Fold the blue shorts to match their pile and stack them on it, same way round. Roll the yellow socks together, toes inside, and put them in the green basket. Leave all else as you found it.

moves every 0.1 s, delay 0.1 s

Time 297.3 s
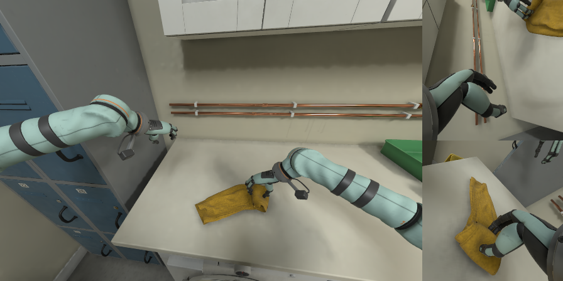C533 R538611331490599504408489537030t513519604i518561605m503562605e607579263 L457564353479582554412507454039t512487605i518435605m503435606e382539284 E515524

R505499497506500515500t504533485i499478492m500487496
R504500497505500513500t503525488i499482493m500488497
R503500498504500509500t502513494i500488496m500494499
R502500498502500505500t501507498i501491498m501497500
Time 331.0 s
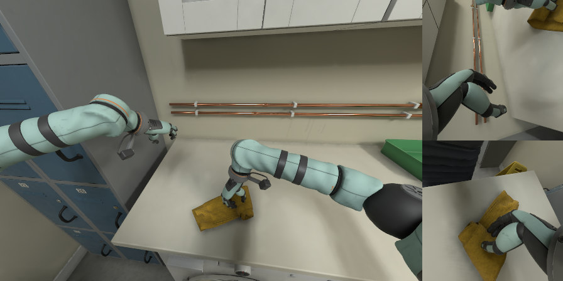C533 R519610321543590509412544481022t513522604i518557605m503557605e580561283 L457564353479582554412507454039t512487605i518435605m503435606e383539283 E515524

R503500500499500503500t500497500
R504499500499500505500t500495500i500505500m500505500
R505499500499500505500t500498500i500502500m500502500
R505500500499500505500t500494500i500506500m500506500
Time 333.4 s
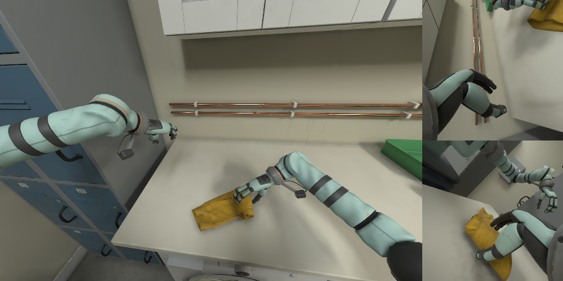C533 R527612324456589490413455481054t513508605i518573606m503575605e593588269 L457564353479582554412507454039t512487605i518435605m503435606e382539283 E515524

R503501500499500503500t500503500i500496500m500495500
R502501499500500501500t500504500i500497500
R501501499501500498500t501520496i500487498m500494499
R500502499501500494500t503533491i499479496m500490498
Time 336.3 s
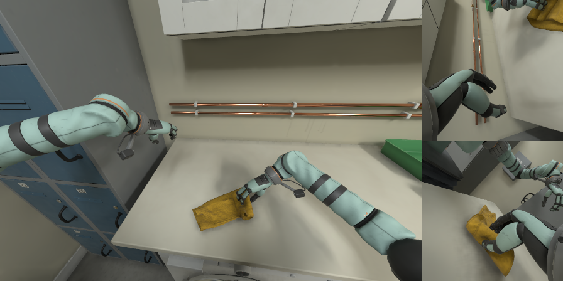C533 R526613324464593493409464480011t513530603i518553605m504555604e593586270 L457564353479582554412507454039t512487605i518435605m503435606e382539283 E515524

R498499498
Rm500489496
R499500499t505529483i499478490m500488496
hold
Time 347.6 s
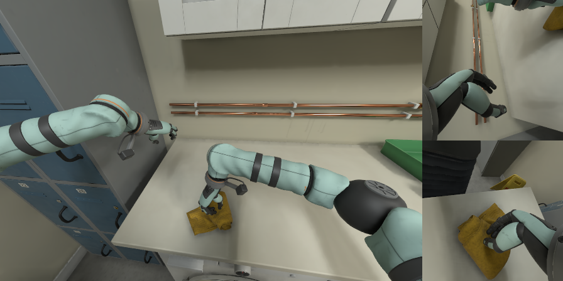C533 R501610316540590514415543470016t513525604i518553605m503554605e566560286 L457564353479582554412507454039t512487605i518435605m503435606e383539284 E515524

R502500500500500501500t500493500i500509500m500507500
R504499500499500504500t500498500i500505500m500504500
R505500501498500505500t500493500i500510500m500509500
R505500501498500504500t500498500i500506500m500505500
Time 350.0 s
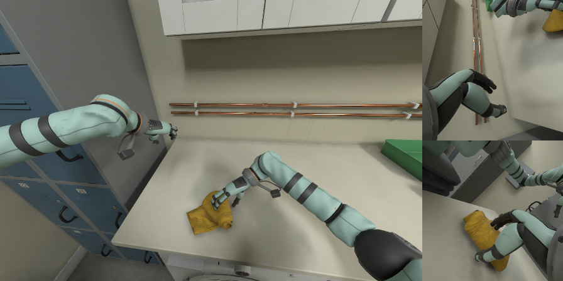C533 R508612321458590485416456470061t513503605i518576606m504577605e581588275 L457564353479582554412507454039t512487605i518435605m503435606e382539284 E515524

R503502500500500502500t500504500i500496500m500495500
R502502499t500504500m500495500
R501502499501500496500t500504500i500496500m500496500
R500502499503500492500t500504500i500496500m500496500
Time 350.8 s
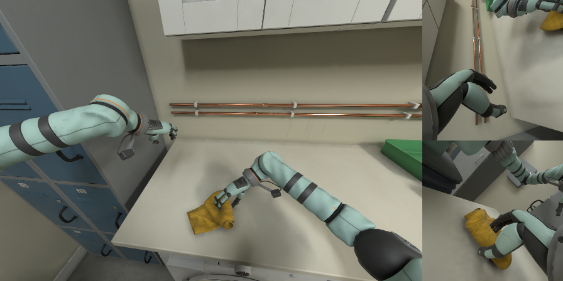C533 R509614321465593488412463469041t513514604i518568606m504568605e581587275 L457564353479582554412507454039t512487605i518435605m503435606e382539284 E515524

Rt501508499i500492499m500495499
Rt501510498i500490498m500494499
Rt500508499i500492499m500495500
Rt500504500i500496500m500496500
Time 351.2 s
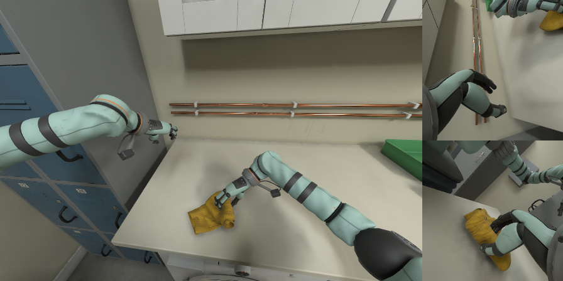C533 R509614321466593488412464469024t513524603i518559604m504561604e582587275 L457564353479582554412507454039t512487605i518435605m503435606e382539284 E515524

Rt500499500m500498500
Rm500498500
Rt500498500
Rt500498501i500499500
hold
Rt500499501
hold
Rt500499500i500500501
R500500499499500501500t500497500i500502500m500502500
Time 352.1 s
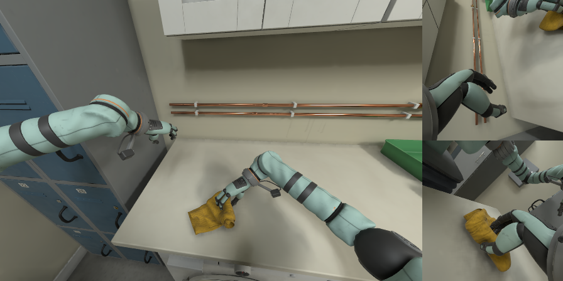C533 R509614321465593488412463469028t513520604i518560606m504560605e582587275 L457564353479582554412507454039t512487605i518435605m503435606e382539284 E515524

Rt500496500i500503500m500503500
R499501498500500502500t500496500i500503499m500503500
R498500498499500503500t500499500i500501500m500500501
R498500498i500499500
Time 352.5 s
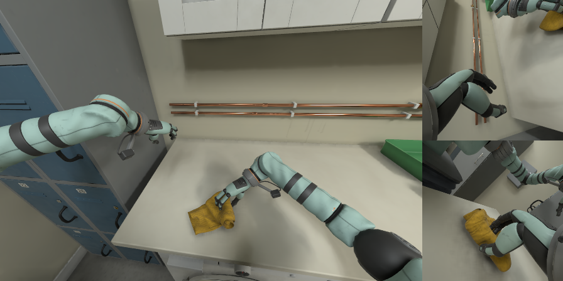C533 R508614321463592487413460470034t513516604i518563605m504563605e581587275 L457564353479582554412507454039t512487605i518435605m503435606e382539284 E515524

R498500498499500502500t500503500i500496500m500496500
R498499498499500503500t501513498i500493499m500497499
Rt502527492i500485496m500492497
R499500499499500502500t504537484i499477492m500488496
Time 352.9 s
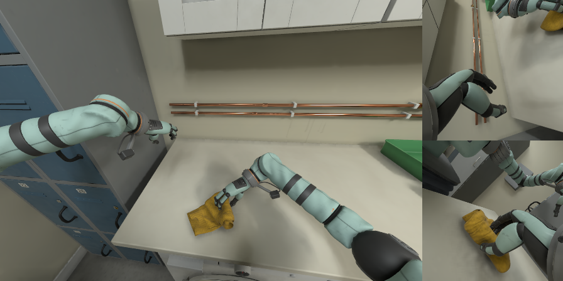C533 R507613320460590485415457470013t513531602i518555604m504557604e581588275 L457564353479582554412507454039t512487605i518435605m503435606e382539284 E515524

R498500499t504531485i499479492m500488496
R498500498501500500500t504525487i499480492m500490497
R498499498501500498500i500479492m500490497
R498499498501500497500t504526486i500478491m500489496
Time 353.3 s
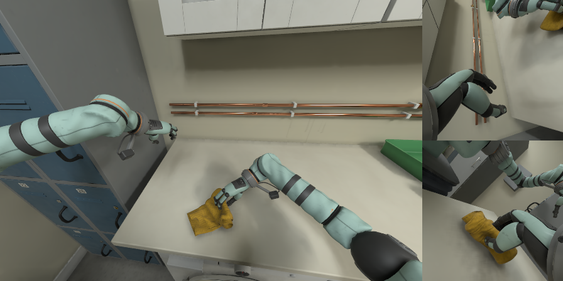C533 R506613320460590485415457470009t513533602i518555604m503555604e580588275 L457564353479582554412507454039t512487605i518435605m503435606e382539284 E515524

R497498498501500497500i498477491m500488496
R497497498501500497500t503528484m501488495
R497498498501500498500t503529483i491481492m501487495
R498499498501500498500t504530483m501486495
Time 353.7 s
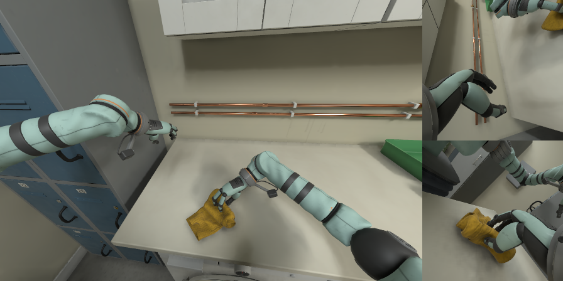C533 R505612320464592487413461470008t513532602i526550604m504555605e580587276 L457564353479582554412507454039t512487605i518435605m503435606e382539284 E515524

R499499498
Rt505531483
Rt505532482i491482492m499485494
hold
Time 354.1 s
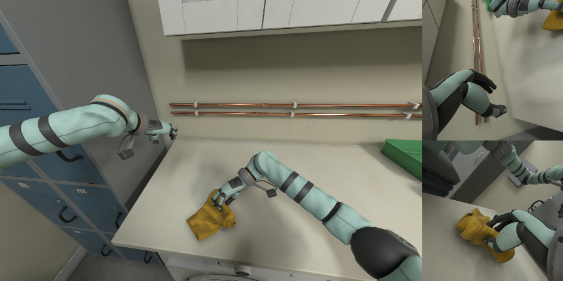C533 R505612320465593487412463469008t511532603i519552605m503554605e580586276 L457564353479582554412507454039t512487605i518435605m503435606e382539284 E515524

Ri493479490
R500500499t507531482i501476489
hold
Rt507532482
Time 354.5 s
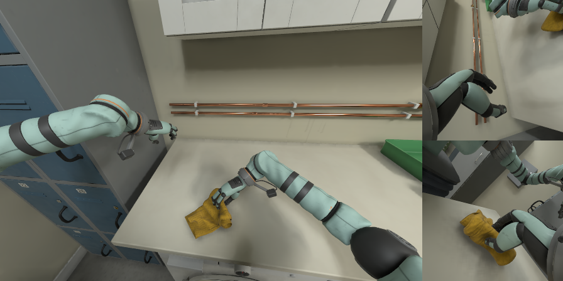C533 R505612320465593487413462469008t511532603i517551605m502552605e580586276 L457564353479582554412507454039t512487605i518435605m503435606e382539284 E515524

Rm502486494
hold
hold
Rt506533481
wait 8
R501499499501500497500
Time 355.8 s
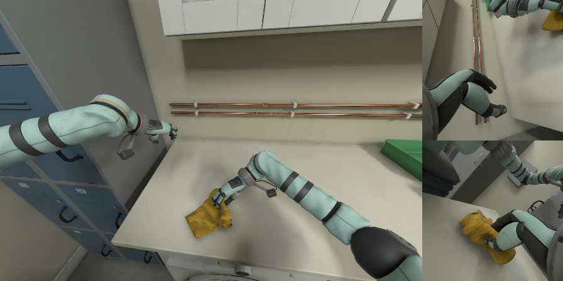C533 R505612320465593487413462469008t512532603i518551605m504553606e580586276 L457564353479582554412507454039t512487605i518435605m503435606e382539284 E515524

R502497499502500495500
R503496499503499493500
R504495500504499491500
R505495500505499488500
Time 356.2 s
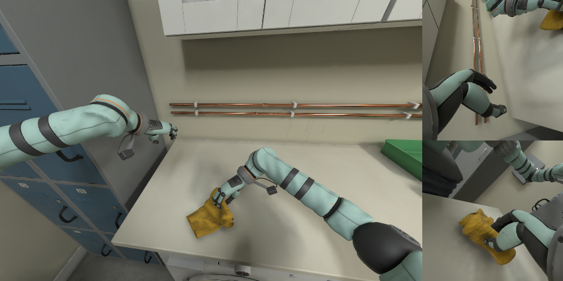C533 R506610320475596491409473467008t512532603i518551605m504552605e581582277 L457564353479582554412507454039t512487605i518435605m503435606e382539284 E515524

R506494500506499486500
R506494500506499486500t506533481
R506494500505498485500
R506495500506498485500t506532482
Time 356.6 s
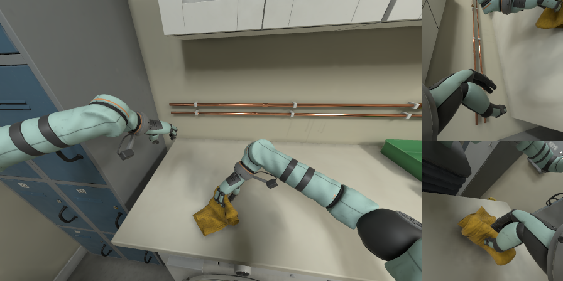C533 R509608321497600499407497464008t512531604i518551605m504552605e581574280 L457564353479582554412507454039t512487605i518435605m503435606e382539284 E515524

R507496500506499485500i499478490
R509496499506499485500t505532483
R509496499507499485500
R507497499507499485500t505532483i499479490
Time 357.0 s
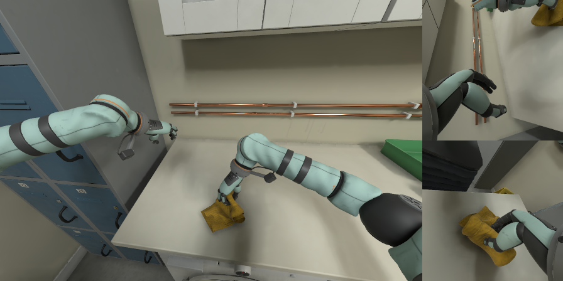C533 R514606321520598509410522463008t512530604i517550605m504551605e580565283 L457564353479582554412507454039t512487605i518435605m503435606e382539284 E515524

R506498499506498484500t505531484i499480491m500489495
R503499499506498485500t504530486i499481492
R500500498506499485500t504529486i498482492
R496501496507499485500t504528487i498484493m500490496
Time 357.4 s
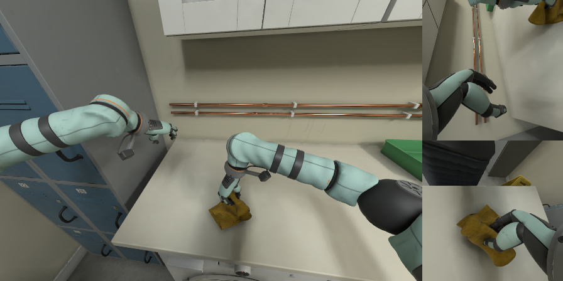C533 R516605321545587520420549465008t513529605i523548605m504550605e576558285 L457564353479582554412507454039t512487605i518435605m503435606e382539283 E515524

R492501495507498485500t503527488i496486494
R491502494507498485500t503525490i494489496m500492497
R489503493507499485500t503523491i496489496
R488504493507499485500t503521492i498489496m501493498
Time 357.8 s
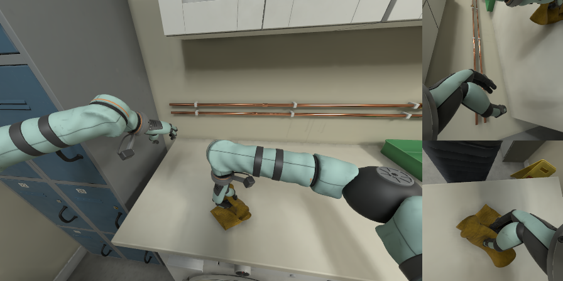C533 R512606320563572529435569470008t512528605i519549605m503550605e566552287 L457564353479582554412507454039t512487605i518435605m503435606e382539284 E515524

R488505493507499486500t503520493i498490496m501494498
R490506493507498487500t502518494i498491497
R491507494506498487500t502516495i499492497m500495498
R491507494505499488500t502516495i499493497
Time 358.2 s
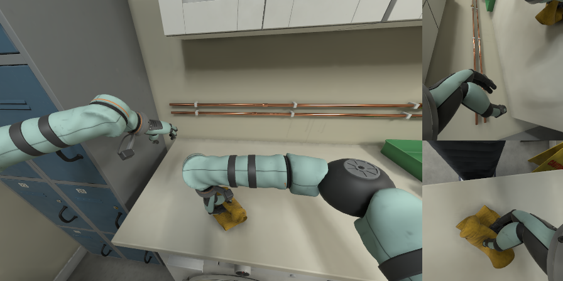C533 R507608318575554537451584476009t512528605i518549605m504550605e553549287 L457564353479582554412507454039t512487605i518435605m503435606e382539284 E515524

R491507493505499491500t502514496i499494498
R490507493504500494500t502514496m500496499
R489506494502500497500
R493503495t502513496i499494498
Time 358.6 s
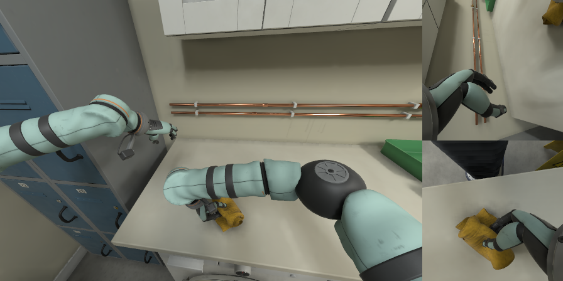C533 R503611315579546540459589479010t512528605i518550605m503550606e544549286 L457564353479582554412507454039t512487605i518435605m503435606e383539284 E515524

Rt502512496
Rt502511497i500495499
Rm500497499
Rm500496499
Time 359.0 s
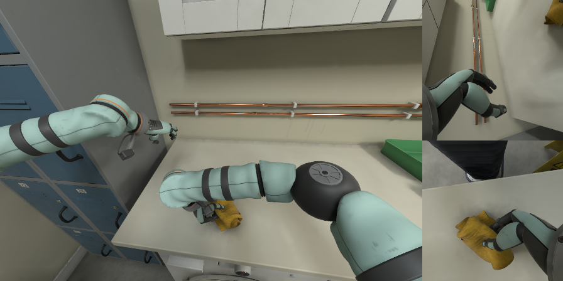C533 R503611315579547540458589479010t512527605i518550606m503550606e543549286 L457564353479582554412507454039t512487605i518435605m503435606e383539284 E515524

Ri499494498
Rt501510497i499495498
Rt501509498i499496499m501497499
Rt501508498
R498501498499500501500
R493502496498501503500t501506498i500497499m500498499
R493501495497501506500t500501499i500500499m500501499
R496500496496500510500t500503499i500499499m500499499
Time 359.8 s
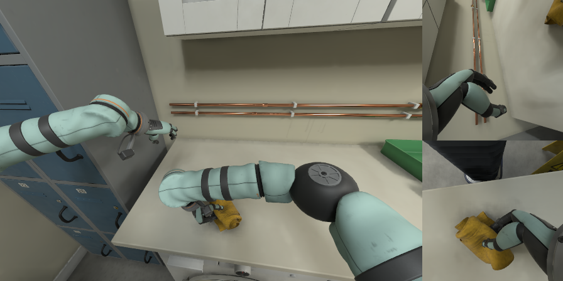C533 R500611314577552537454586477012t512526605i518551606m504550606e544550286 L457564353479582554412507454039t512487605i518435605m503435606e383539284 E515524

R498498497495500512500t500499499i500503499m500504499
R500498498494500512500t501501499i500501500m500502500
R500498499493500513500t501497498i500505499m500506499
R499499499493500513500t501499499i500503500m500504500
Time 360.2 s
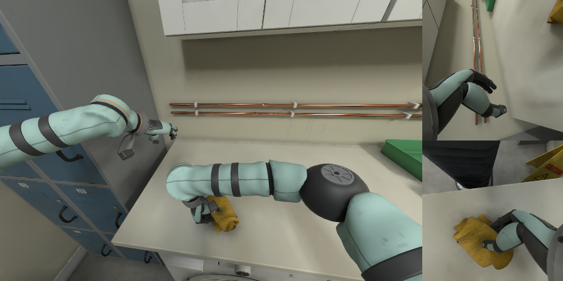C533 R499611313567566533441575471016t512525605i518553605m504553605e552553287 L457564353479582554412507454039t512487605i518435605m503435606e382539284 E515524

R498499498494500513500t500495499i500507499m500507499
R497499497493500514500i500503500m500502500
R496499496493500515500t500491499i500505500m500505500
R496499496493500515500t500497500i500501500m500501500
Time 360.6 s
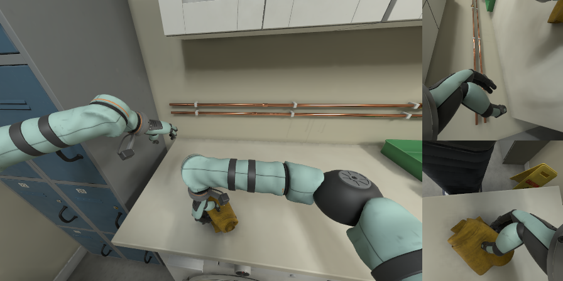C533 R497611312551582525426557464026t513520604i518559605m503559605e559559287 L457564353479582554412507454039t512487605i518435605m503435606e382539284 E515524

R497499497493500515500t500497501i500503501m500503501
R499500498492500515500i500502500m500502500
R500499499492500515500
R501498499493500515500
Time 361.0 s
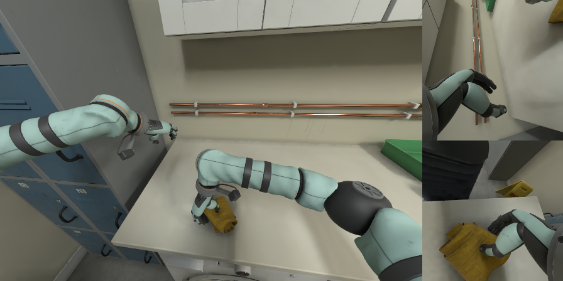C533 R495611311530594515416534458033t512516604i518562605m503562605e566566286 L457564353479582554412507454039t512487605i518435605m503435606e382539284 E515524

R501498499493500514500t500501500
R501498499493500514500m500499500
R502498500493500515500
R502498500492500515500t501501500m500499500
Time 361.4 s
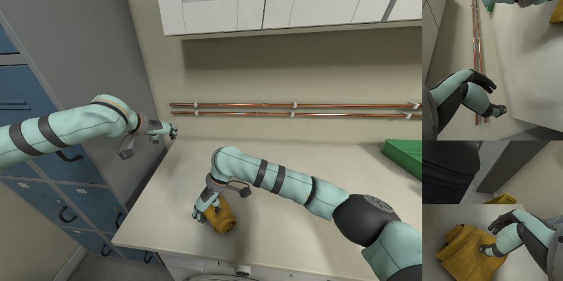C533 R495610311508600504411509456034t512516605i518562605m503562605e572573283 L457564353479582554412507454039t512487605i518435605m503435606e382539284 E515524

R502498500492500515500
R503498500493500515500m500501500
R503499500494500513500
R502499499495500510500
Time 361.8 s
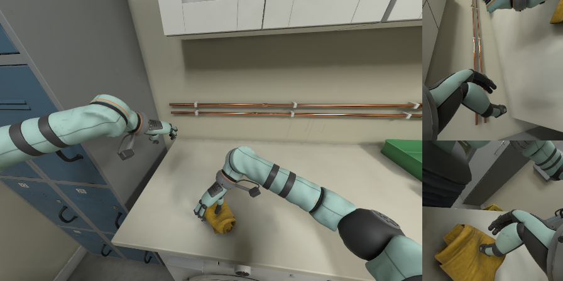C533 R495609311483598492412481456033t513517605i518562605m503562605e575581280 L457564353479582554412507454039t512487605i518435605m503435606e382539284 E515524

R501499499497500506500
R500500499
hold
hold
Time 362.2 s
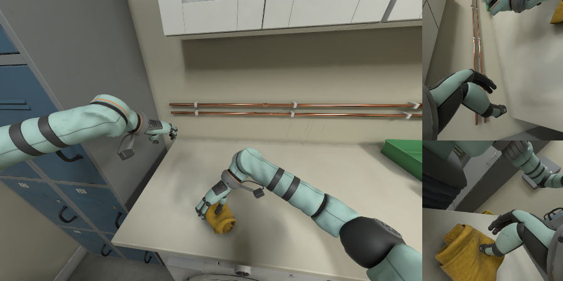C533 R495609311478597489413476457033t512517605i518562605m503563605e575583279 L457564353479582554412507454039t512487605i518435605m503435606e382539284 E515524

hold
hold
Rt499500500
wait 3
R501501499t500501500i500499500m500499500
R501501500499500501500t501505499i500498500
R502501500t502517496i499490498m500495499
R503501500500500501500t500504500i500496500m500496500
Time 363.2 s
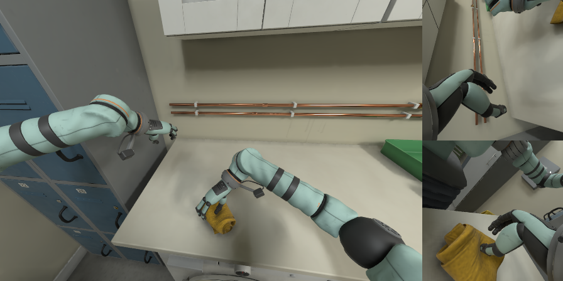C533 R496609312477597488413475457021t513525603i518557604m503560605e575583279 L457564353479582554412507454039t512487605i518435605m503435606e382539284 E515524

R504500501499500502500i500500501m500499500
R504500501499500503500t500504500i500496500m500497500
R503501500499500503500t502520493i499486496m500492498
R503501500t503526489i499481493m500490497
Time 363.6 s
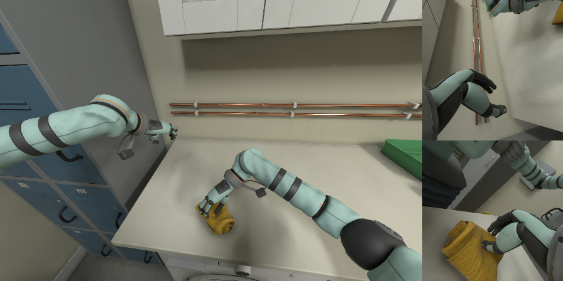C533 R497609312474596487414471457005t514535601i517549603m503554604e576584278 L457564353479582554412507454039t512487605i518435605m503435606e382539284 E515524

R502501500501500499500t499495502i500502501m500500501
R501500500502500496500t499490504i501506502m500502501
R500500499504500491500t500502500i500496499m500499500
R499500499507500486500t503520490i500485494m500491497
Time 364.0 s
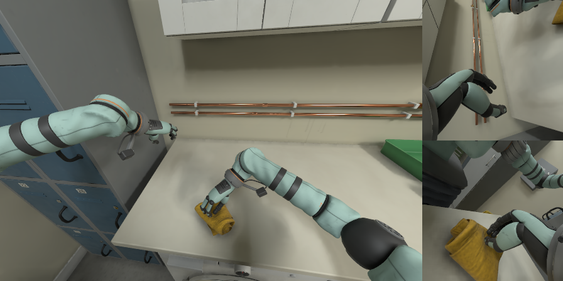C533 R497609313481598490413478457008t513532603i517551604m503554604e576582279 L457564353479582554412507454039t512487605i518435605m503435606e382539284 E515524

R499500499508500485500t502518493i500488496m500493498
R499500498508500485500t501509496i500494498m500496499
R499500498508500484500t501501500i499497499m500501501
R498500498508500484500t500491503i499503501m500505502
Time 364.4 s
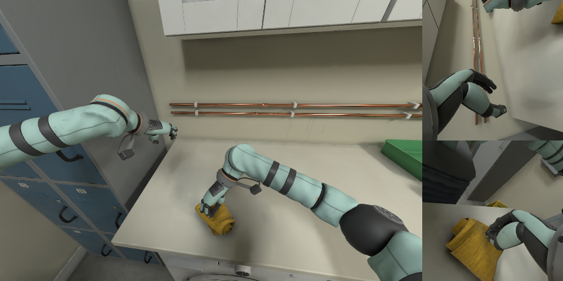C533 R498609313505600502411505456000t513541600i518547603m503548603e573573283 L457564353479582554412507454039t512487605i518435605m503435606e382539284 E515524

R498500498508500484500t500485504i500507502m500506502
R499500498508500485500t500486504m500505502
R499501498508500485500t500489502i500506501m500504501
R499501499508500485500t500494501i500504501m500503501
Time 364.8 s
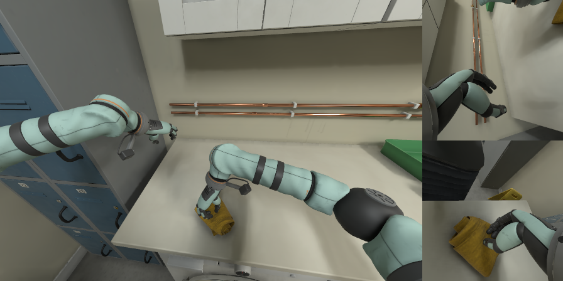C533 R498609313529595514415532458014t513526604i518553605m503553605e567565286 L457564353479582554412507454039t512487605i518435605m503435606e382539284 E515524

R499500499506500489500t500496501i500505501m500503501
R501500499504500493500t500497501i500505501m500504501
R502500500501500498500t500496500i500507500m500506500
R503501500499500502500t500498500i500505500m500504500
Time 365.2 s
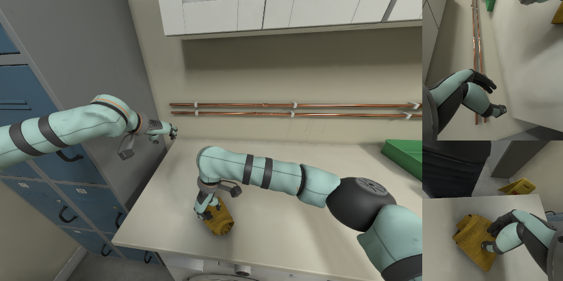C533 R498609313539590519419544460023t513522605i518557605m503558606e564561287 L457564353479582554412507454039t512487605i518435605m503435606e383539284 E515524

R504501500498500504500t500495500i500508500m500507500
R504500501498500504500t500497500i500505500m500504500
R504499501498500504500t500493500i500510500m500509500
R504500501498500504500t500497500i500505500m500504500
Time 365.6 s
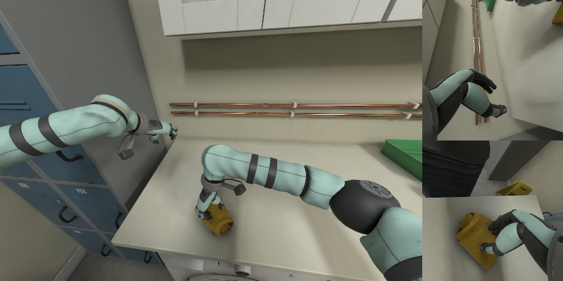C533 R499609314534593517417538459033t513518605i518564605m503564605e567562286 L457564353479582554412507454039t512487605i518435605m503435606e382539284 E515524

R504500501498500504500t500493500i500510499m501509499
R504500501498500504500t500497500i500506500m501505499
R505500502498500504500t500493500i500510499m500509499
R505501502498500505500t500496500i500505500m500505500
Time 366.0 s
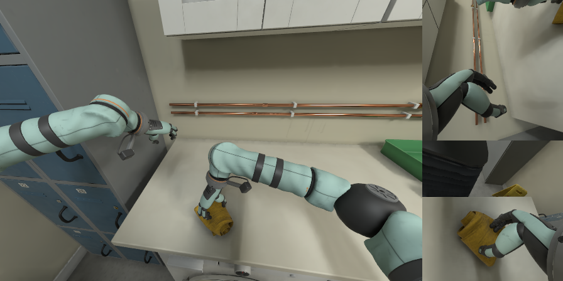C533 R501609315528595513415531458046t512512605i518572605m504571604e570565285 L457564353479582554412507454039t512487605i518435605m503435606e382539284 E515524

R505501501497500506500t500493500i500508500m500508500
R505501501496500507500t500496500i500505500m500505500
R505502502496500508500t500493500i500508500m500508500
R505502502496500509500i500505500
